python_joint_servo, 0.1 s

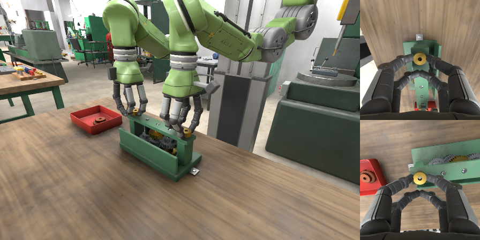R joints -12 4 41 68 120 147 49, 524 -107 960, 0 0 -100, 11 99 0, 22, tips 19 -18 147, 18 19 147, -18 4 142, -18 -7 142. L joints -16 -6 61 52 128 137 -40, 508 75 960, 0 0 -100, 100 -8 0, 21, tips 18 18 147, 18 -19 147, -18 -6 142, -18 5 142. Torso joints 804. Base. Camera 832 311 1176, -72 -54 -44, -61 79 3
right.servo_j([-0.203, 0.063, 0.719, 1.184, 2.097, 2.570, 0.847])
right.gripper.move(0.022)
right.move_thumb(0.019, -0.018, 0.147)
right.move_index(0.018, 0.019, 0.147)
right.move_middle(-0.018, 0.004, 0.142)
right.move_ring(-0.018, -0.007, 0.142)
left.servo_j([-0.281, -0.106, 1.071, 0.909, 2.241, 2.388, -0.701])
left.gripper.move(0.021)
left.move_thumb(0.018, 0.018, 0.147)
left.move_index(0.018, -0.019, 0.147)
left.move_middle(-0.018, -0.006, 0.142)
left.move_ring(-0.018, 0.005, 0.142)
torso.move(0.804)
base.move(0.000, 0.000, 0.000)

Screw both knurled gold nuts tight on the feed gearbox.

right.servo_j([-0.190, 0.082, 0.646, 1.264, 2.038, 2.640, 1.255])
right.gripper.move(0.007)
right.move_thumb(0.019, 0.002, 0.138)
right.move_index(0.018, -0.009, 0.135)
right.move_middle(-0.018, -0.009, 0.135)
right.move_ring(-0.018, 0.007, 0.136)
left.servo_j([-0.283, -0.175, 1.169, 0.861, 2.265, 2.354, -1.156])
left.gripper.move(0.007)
left.move_thumb(0.018, 0.000, 0.139)
left.move_index(0.018, 0.009, 0.134)
left.move_middle(-0.018, 0.008, 0.136)
left.move_ring(-0.018, -0.008, 0.135)
